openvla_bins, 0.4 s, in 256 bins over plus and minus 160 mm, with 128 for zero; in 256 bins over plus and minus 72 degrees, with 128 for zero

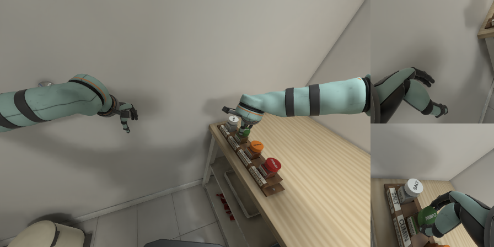R 259 29 543, 0 74 68, 73 -46 51, 38, tips 12 14 104, 18 64 105, 3 65 105. L -204 1 468, 1 73 68, -6 68 -73, 55, tips 13 -6 105, 18 -74 106, 4 -73 105. Base. Camera 495, -1 -73 -68

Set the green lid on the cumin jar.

129 128 128 129 192 187 74 128 128 128 128 128 128 128 128 128 128 128 128 128 128 128 173 128 128 128 128 128 128 128 128 128 128 128 128
